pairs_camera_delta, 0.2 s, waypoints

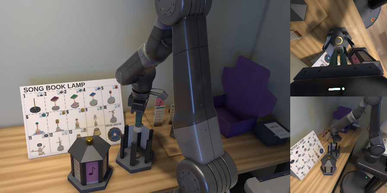R -26 102 1057, -8 85 51, -19 49 -85, 8. Base. Camera 1633, 8 -85 -52

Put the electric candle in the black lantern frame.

position x=-1 y=+4 z=+2 grip=-1 | base forward=+0 left=+0 turn_left=+0.0
